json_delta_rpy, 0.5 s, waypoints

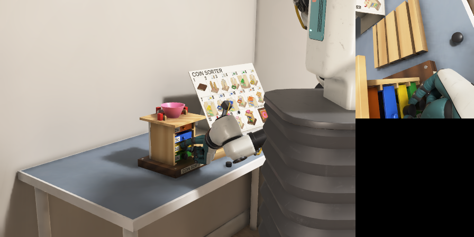R 301 -513 75, 84 -49 -22, -49 -52 -70, 7, tips 16 31 124, 18 61 126, 7 45 64, -10 43 57, -22 42 52. Base. Camera 349 850 516, -1 -97 -24, -100 2 -1

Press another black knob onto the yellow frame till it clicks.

{"arm": {"position": {"x": -3.6, "y": 2.2, "z": 0.0}, "rotation": {"roll": -0.2, "pitch": 0.3, "yaw": -0.2}, "grip": 0.00, "thumb": {"thumb_x": 2.5, "thumb_y": 23.4, "thumb_z": -8.7}, "index": {"index_x": 1.4, "index_y": -22.8, "index_z": -9.7}, "middle": {"middle_x": 0.0, "middle_y": 0.4, "middle_z": -0.9}, "ring": {"ring_x": 0.2, "ring_y": 0.3, "ring_z": -0.2}, "little": {"little_x": 0.5, "little_y": -0.6, "little_z": 0.5}}}
